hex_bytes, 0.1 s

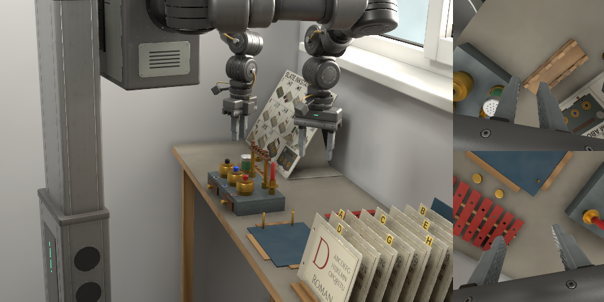R 240 509 1602, 0 100 0, -91 0 42, 60. L 52 569 1956, -1 100 1, 66 0 75, 24. Base. Camera 701, 1 30 95, 100 -3 0

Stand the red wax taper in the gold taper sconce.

done
